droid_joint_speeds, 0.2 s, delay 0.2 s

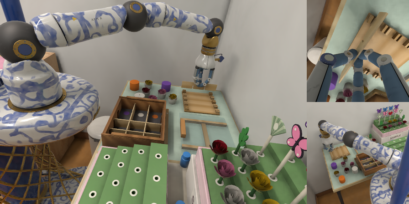R joints -43 75 -49 36 48 80 106, 622 331 862, 1 1 -100, 2 -100 -1, 0, tips 0 -9 146, 5 4 146, -5 4 146. Torso joints 523. Base. Camera 441 -452 1247, -3 83 -55, 99 9 8

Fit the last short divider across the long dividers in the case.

[-0.51, -0.59, -0.26, 1.33, 0.00, -0.31, -0.65, 0.83, 0.000, 0.000, 0.000, 0.000, 0.000, 0.000, 0.000, 0.000, 0.000, 0.000, 0.000, 0.000, 0.00]
